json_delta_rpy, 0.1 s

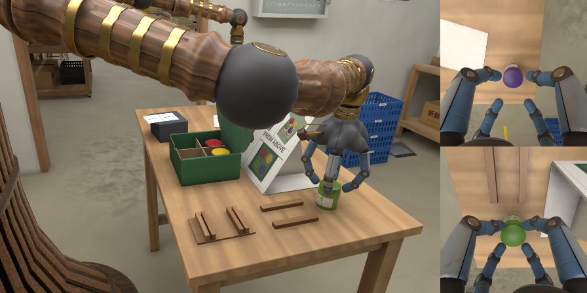R 781 -273 72, 0 0 -100, 72 70 1, 56, tips 0 -38 179, 38 0 179, 0 38 179, -38 0 179. L 820 539 124, 0 -1 -100, -69 72 0, 75, tips 0 47 179, 47 0 179, 0 -47 179, -47 0 179. Base. Camera 254 -880 505, 31 85 -42, 95 -32 4

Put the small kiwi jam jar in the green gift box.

{"right": {"grip": 0.28, "thumb": {"thumb_x": 0.0, "thumb_y": -1.6, "thumb_z": -0.4}, "index": {"index_x": -2.7, "index_y": 0.1, "index_z": -0.1}, "middle": {"middle_x": -0.3, "middle_y": -3.2, "middle_z": -0.4}, "ring": {"ring_x": 2.6, "ring_y": 0.1, "ring_z": 0.0}}}
